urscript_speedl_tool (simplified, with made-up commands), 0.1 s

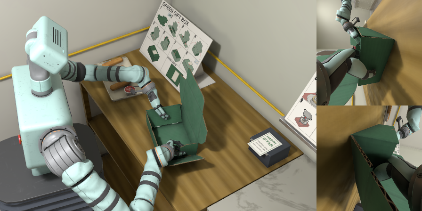R 79 1336 1139, 76 61 21, -24 -3 97, 0, tips 13 34 104, 17 44 105, 3 45 105. L 9 1328 1358, 59 80 1, -17 11 98, 31, tips 13 -29 103, 18 -75 105, 4 -71 105. Base. Camera 1372, -1 69 73, 100 2 0

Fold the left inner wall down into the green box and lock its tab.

right: speedl(in_tool([0.000, 0.000, 0.000, 0.00, 0.00, 0.00]), a=5)
right: rq_move(254)
right: set_thumb([0.000, 0.000, 0.000])
right: set_index([0.000, 0.000, 0.000])
right: set_middle([0.000, 0.000, 0.000])
left: speedl(in_tool([0.000, 0.000, 0.000, 0.04, 0.00, 0.01]), a=5)
left: rq_move(255)
left: set_thumb([0.008, -0.041, -0.027])
left: set_index([-0.003, 0.040, -0.007])
left: set_middle([0.000, 0.020, -0.001])
set_base([0.000, 0.000, 0.00])
